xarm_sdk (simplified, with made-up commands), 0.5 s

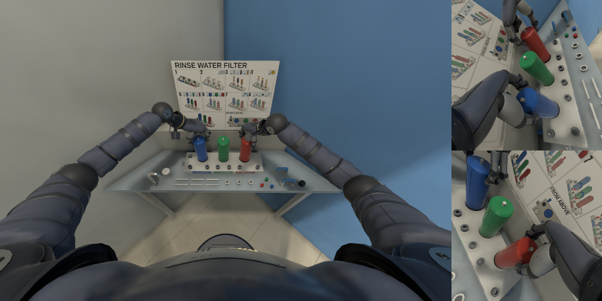R 566 -103 178, 0 -1 -100, 85 53 -1, 50, tips 15 13 124, 24 79 125, 7 79 126, -10 42 57, -22 42 52. L 567 124 179, 0 1 -100, -37 93 1, 50, tips 15 -11 124, 24 -77 126, 6 -77 125, -10 -41 57, -22 -41 52. Base. Head 0 55. Camera 122 1 736, 57 0 -82, 0 -100 0
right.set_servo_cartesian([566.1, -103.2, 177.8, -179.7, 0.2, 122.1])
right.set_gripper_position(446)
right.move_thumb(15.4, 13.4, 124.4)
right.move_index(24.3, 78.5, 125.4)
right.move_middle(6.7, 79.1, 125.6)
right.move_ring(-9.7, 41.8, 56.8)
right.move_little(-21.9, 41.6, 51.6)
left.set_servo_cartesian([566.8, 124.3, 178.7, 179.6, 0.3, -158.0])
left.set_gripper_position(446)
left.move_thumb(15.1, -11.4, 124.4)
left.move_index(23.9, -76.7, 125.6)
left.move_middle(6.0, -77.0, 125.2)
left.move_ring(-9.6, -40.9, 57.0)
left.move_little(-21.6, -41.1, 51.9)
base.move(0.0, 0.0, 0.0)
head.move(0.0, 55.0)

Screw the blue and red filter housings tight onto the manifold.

right.set_servo_cartesian([566.7, -105.8, 177.4, -180.0, 0.5, 63.2])
right.set_gripper_position(314)
right.move_thumb(16.4, 31.0, 121.7)
right.move_index(23.0, 68.8, 124.3)
right.move_middle(6.5, 68.4, 122.6)
right.move_ring(-10.7, 42.8, 55.8)
right.move_little(-21.9, 41.5, 50.6)
left.set_servo_cartesian([566.1, 125.5, 178.2, 179.9, -0.1, -216.3])
left.set_gripper_position(318)
left.move_thumb(16.0, -29.4, 122.4)
left.move_index(22.9, -67.2, 124.3)
left.move_middle(6.1, -67.5, 123.1)
left.move_ring(-10.6, -42.3, 55.6)
left.move_little(-21.5, -41.7, 50.5)
